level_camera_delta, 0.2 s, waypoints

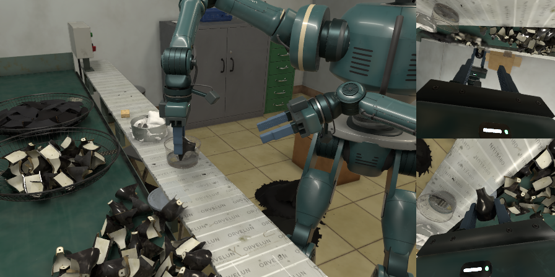R -68 387 783, 0 100 -4, -6 -4 -100, 38. L 136 337 759, -91 41 2, -2 0 -100, 57. Camera 1278, 0 42 91, 100 -1 0

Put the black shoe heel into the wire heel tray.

R452508517497504511463 L506497500500500500504
